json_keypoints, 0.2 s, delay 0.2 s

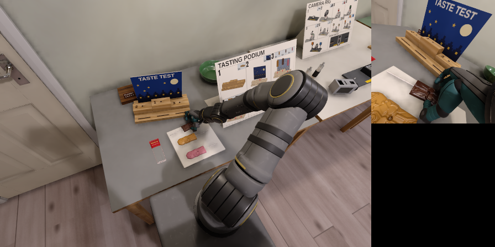R 444 -70 11, -2 34 -94, 100 4 0, 28, tips 13 11 91, 13 67 91, 5 37 63. Base. Head -23 55. Camera 5 130 722, 52 -22 -82, -39 -92 0
{"arm": {"points": [445.9, -111.1, 123.5, 419.6, -70.9, 10.9, 468.1, -68.7, 10.8], "thumb": [13.0, 10.8, 90.7], "index": [13.2, 67.2, 91.1], "middle": [5.0, 36.6, 62.7]}, "base": [0.0, 0.0, 0.000], "head": [-0.398, 0.968]}

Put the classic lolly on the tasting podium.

{"arm": {"points": [445.3, -111.9, 121.5, 419.2, -71.7, 8.8, 467.7, -69.6, 8.8], "thumb": [13.0, 10.5, 90.3], "index": [13.1, 67.3, 91.0], "middle": [5.0, 36.6, 62.8]}, "base": [0.1, -0.1, 0.000], "head": [-0.395, 0.965]}
